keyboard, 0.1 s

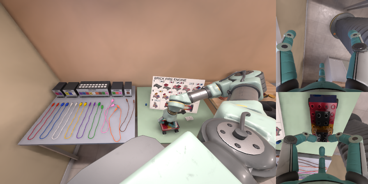R 203 620 310, 0 100 2, -35 2 -94, 34, tips 0 -24 133, 22 13 133, -22 13 133. L -476 295 -80, 0 100 0, 70 0 72, 142, tips 0 82 147, 71 -41 147, -71 -41 147. Base. Head -31 45. Camera 724, 0 71 70, 100 0 0

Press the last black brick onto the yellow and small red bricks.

R> x21 thumb 0 3 0 index -5 -2 0 middle 5 -2 0
